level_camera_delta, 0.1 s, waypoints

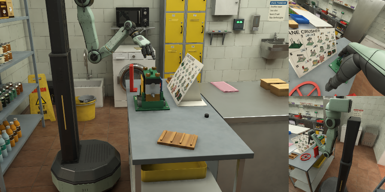R 33 352 1824, 28 96 6, 46 -8 -89, 81, tips 20 -12 148, 20 124 149, 8 53 90, -13 48 79. Base. Camera 1460, 0 33 94, 100 0 0

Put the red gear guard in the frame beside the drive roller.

R500499500500500500499t500500500i500500500m500500501r500500499 B437500501
